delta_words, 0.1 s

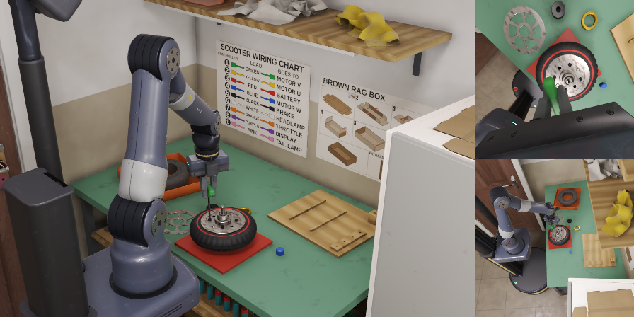R -91 877 1505, 1 100 1, 93 -1 36, 15. Base. Camera 1060, 0 45 89, 100 1 0

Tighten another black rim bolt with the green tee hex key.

R left 1 down 1 cw 30 close 15 B500500500
